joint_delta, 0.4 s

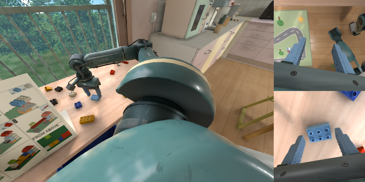R joints 80 70 -85 108 -94 87 120, 419 -345 35, -1 0 -100, 99 13 -1, 62. L joints 123 47 -102 112 115 -93 22, 392 186 221, 0 0 -100, -66 -75 0, 54. Torso joints 249. Base. Head -71 45. Camera 56 -77 439, 23 -67 -71, -95 -32 0

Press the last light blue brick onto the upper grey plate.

R481497492496485477499500 B500500500
